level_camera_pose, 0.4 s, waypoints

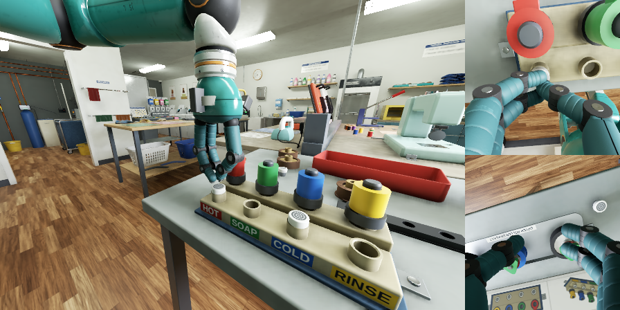R 420 32 -108, 1 100 0, -65 0 76, 40, tips 0 -29 146, 12 28 147, -12 28 146. L -23 105 247, 1 100 -1, 71 -1 -71, 0, tips 0 2 142, 12 -4 144, -12 -4 144. Base. Camera 186, 0 28 96, 100 0 0
R605508223501600500435500576040t500500500i500500500m500500500 L494526312501600499571499429000t500500500i500500500m500500500 B500500500

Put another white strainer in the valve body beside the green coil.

R588512240500600500461500592040m500499500 L498510315501600499570499429040t500527503i500476502m500476502
